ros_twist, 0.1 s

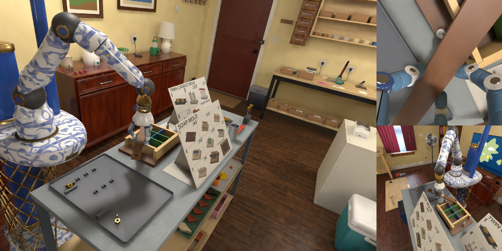R 427 252 980, -3 0 -100, 84 55 -2, 42, tips 0 -29 148, 23 17 148, -24 17 147. Base. Camera 998 -430 1549, -40 79 -47, 85 51 13

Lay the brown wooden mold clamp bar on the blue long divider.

twist: {linear: {x: -0.079, y: 0.257, z: 0.054}, angular: {x: 0.00, y: -0.04, z: -0.97}}
gripper: {position: 0.027}
thumb: {thumb_x: 0.000, thumb_y: 0.000, thumb_z: 0.000}
index: {index_x: 0.000, index_y: 0.000, index_z: 0.000}
middle: {middle_x: 0.000, middle_y: 0.000, middle_z: 0.000}
cmd_vel: {linear: {x: 0.000, y: 0.000}, angular: {z: 0.00}}
